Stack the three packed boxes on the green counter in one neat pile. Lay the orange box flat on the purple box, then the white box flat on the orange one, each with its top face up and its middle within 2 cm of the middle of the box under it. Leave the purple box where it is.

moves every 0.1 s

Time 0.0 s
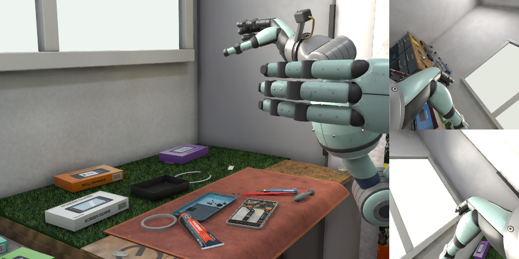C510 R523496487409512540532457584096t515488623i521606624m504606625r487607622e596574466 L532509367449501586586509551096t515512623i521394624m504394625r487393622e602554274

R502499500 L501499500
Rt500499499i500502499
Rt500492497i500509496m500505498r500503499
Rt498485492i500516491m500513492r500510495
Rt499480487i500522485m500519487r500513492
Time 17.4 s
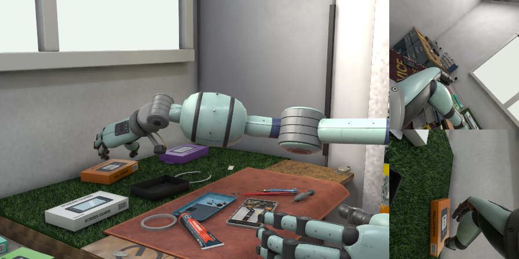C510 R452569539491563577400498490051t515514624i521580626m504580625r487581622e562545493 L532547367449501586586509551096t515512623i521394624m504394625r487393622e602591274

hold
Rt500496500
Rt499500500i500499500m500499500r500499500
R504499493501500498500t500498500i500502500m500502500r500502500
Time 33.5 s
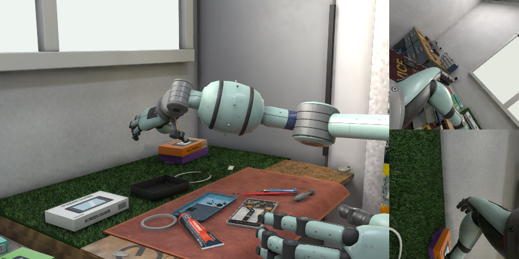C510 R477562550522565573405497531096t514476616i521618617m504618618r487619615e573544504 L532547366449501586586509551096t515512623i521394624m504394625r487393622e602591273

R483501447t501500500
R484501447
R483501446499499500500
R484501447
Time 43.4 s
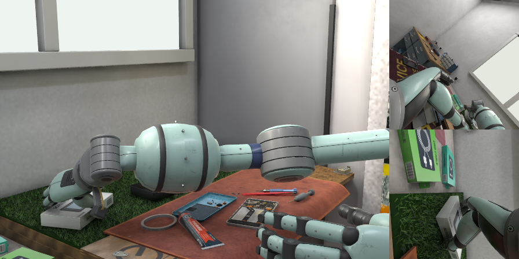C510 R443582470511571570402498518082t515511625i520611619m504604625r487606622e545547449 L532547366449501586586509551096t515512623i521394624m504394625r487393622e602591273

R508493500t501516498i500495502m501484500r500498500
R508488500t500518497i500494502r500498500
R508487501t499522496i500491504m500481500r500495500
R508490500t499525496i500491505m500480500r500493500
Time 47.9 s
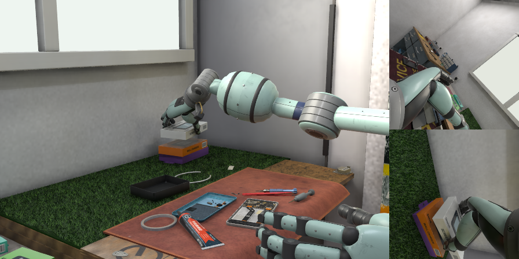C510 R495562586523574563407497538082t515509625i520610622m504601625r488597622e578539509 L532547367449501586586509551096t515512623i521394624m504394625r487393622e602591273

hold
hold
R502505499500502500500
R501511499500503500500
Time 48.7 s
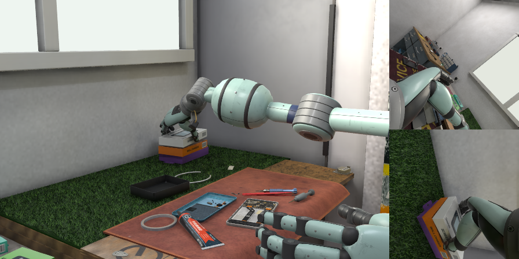C510 R493569587527574562409497542082t515509625i520610622m504601625r488597622e574540505 L532547366449501586586509551096t515512623i521394624m504394625r487393622e602591273

R505504498t500507500i500499501m500495501
Rt500499500i500501500m499500500
Ri500501500m499500500r500501500
Ri500500499m500501500r500502500
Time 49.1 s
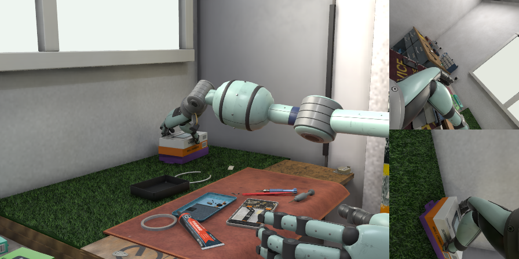C510 R493570587526574562409497542087t515506625i520612621m504603625r488598622e575541506 L532547366449501586586509551096t515512623i521394624m504394625r487393622e602591273

Rt500501500m500501500
Rt500499500i501503498m500503500r500504500
Rt500495499i501507495m500507498r500507500
Rt500491499i501510493m500509496r500509499
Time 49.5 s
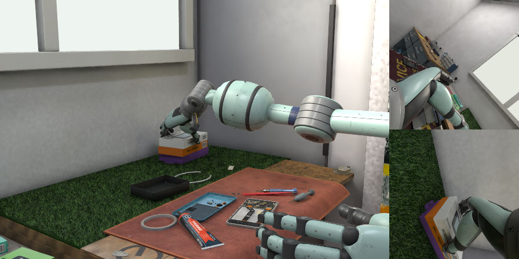C510 R494570587526574562409497542091t515504624i521614619m504606625r488602622e575541506 L532547366449501586586509551096t515512623i521394624m504394625r487393622e602591273

Rt500488499i500512491m500510494r500510497
Rt500486499i500512491m500510494r500510495
Rt500483496m500511493r500511493
Rt500485494m500511492r500511493
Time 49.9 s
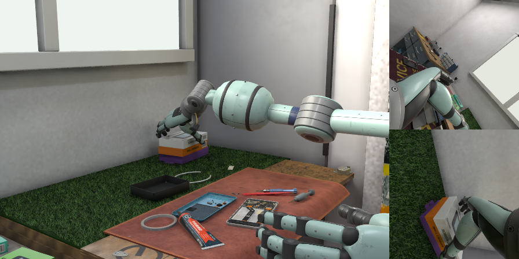C510 R494570587526574562409497542096t515488623i521628608m504619618r487615617e575541506 L532547366449501586586509551096t515512623i521394624m504394625r487393622e602591273

Rt502487493m500511491r500511492
Rm500506494
Rt499496497m500502498r500503498
Rm500499501r500499501
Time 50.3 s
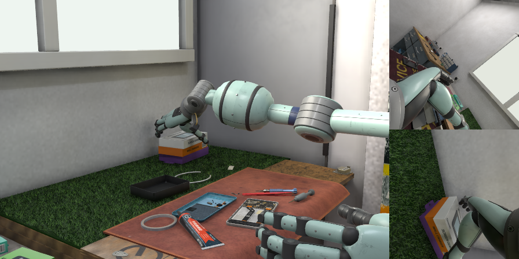C510 R494570587526574562409497542096t517475616i521630607m504628610r487625610e575541506 L532547366449501586586509551096t515512623i521394624m504394625r487393622e602591273

Rm500498502r500497502
Rm500497503r500497502
Rr500497502
Rm500497503r500497502
Rm500497502
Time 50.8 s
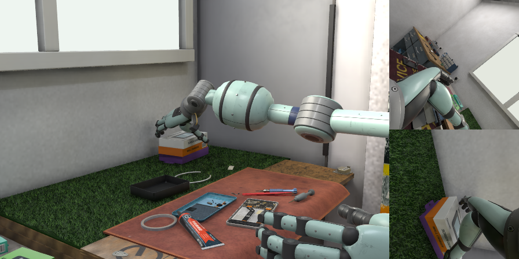C510 R493570587526574562409497542096t515475616i521630607m504624614r487621613e575541506 L532547366449501586586509551096t515512623i521394624m504394625r487393622e602591273

Rm500497502
Rm500497502
Rm500497502
Rm500497502
Ri500499501
Ri500498502
Ri500497502
Ri500497502
Ri500497502
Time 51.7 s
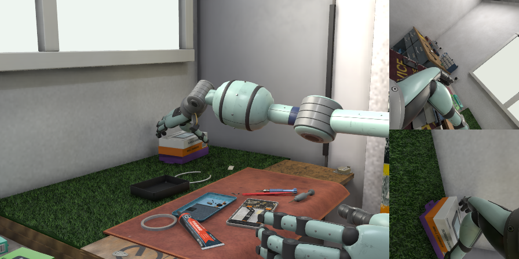C510 R494570587526574562409497542096t515475616i521625610m504619617r488620613e575541506 L532547366449501586586509551096t515512623i521394624m504394625r487393622e602591273

Ri500497502
Ri500497502
Ri500497502
Ri500497503
hold
Ri500497503
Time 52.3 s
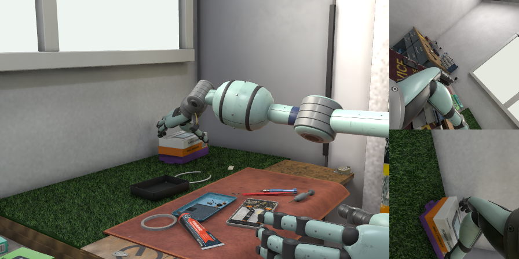C510 R494570587526574562409497542096t515475616i521621614m504619617r488620613e575541506 L532547366449501586586509551096t515512623i521394624m504394625r487393622e602591273

hold
Ri500498502
hold
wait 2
R504491497
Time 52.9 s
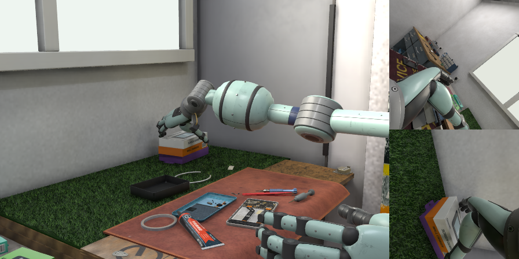C510 R494569587526574562409497542096t515475616i521619616m504619617r488620613e575541506 L532547366449501586586509551096t515512623i521394624m504394625r487393622e602591273

R505481496
R506471495
R509466493
R512470488
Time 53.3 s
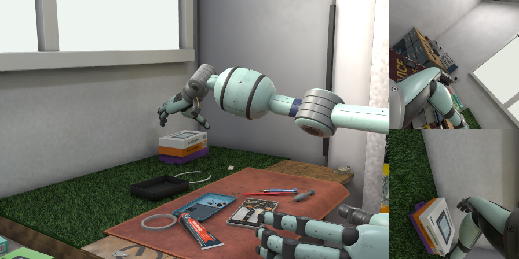C510 R495557585526574562409497541096t515475616i521619616m504619617r487620613e576538507 L532547366449501586586509551096t515512623i521394624m504394625r487393622e602591273

R516477485
R518481483
R521482479
R525482474
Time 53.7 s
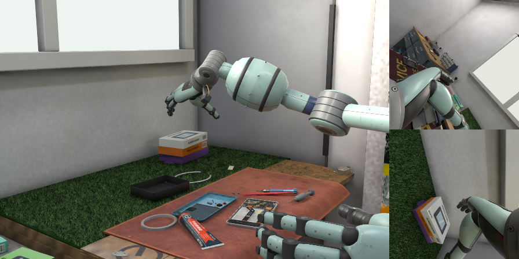C510 R502549577525574562409496541096t515475616i521619616m504619617r487620613e586539514 L532547366449501586586509551096t515512623i521394624m504394625r487393622e602591273

R525484474
R523485478
R519488482
R516491485
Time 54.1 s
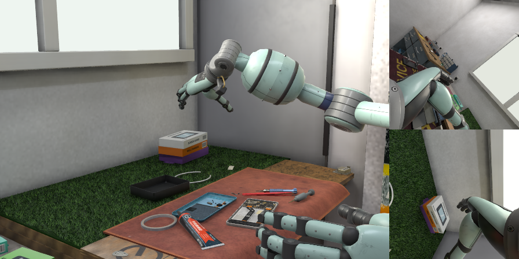C510 R510543569525574563409496541096t515475616i521619616m504619617r487620613e596538519 L532547366449501586586509551096t515512623i521394624m504394625r487393622e602591273

R510495490
hold
hold
hold
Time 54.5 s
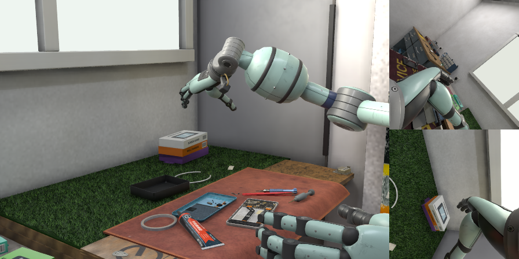C510 R512542566526574562409497542096t515475616i521619616m504619617r487620613e598538520 L532547366449501586586509551096t515512623i521394624m504394625r487393622e602591273

R502499500
hold
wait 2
R502500501
hold
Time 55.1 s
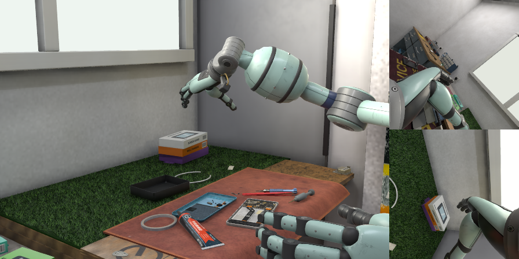C510 R512542566526574562409497542096t515475616i521619616m504619617r487620613e598538520 L532547366449501586586509551096t515512623i521394624m504394625r487393622e602591273

hold
hold
hold
hold
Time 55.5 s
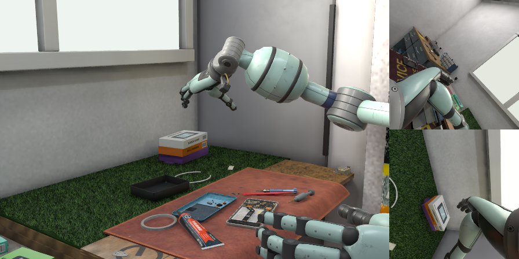C510 R512542566526574562409497542096t515475616i521619616m504619617r487620613e598538520 L532547366449501586586509551096t515512623i521394624m504394625r487393622e602591273

hold
hold
hold
hold
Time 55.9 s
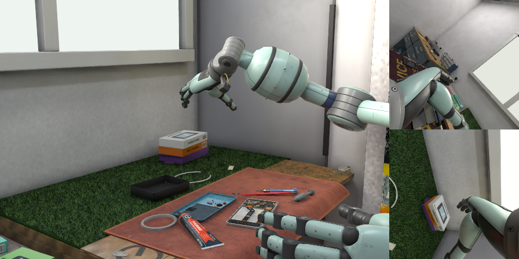C510 R512542566526574562409497542096t515475616i521619616m504619617r487620613e598538520 L532547366449501586586509551096t515512623i521394624m504394625r487393622e602591273

done
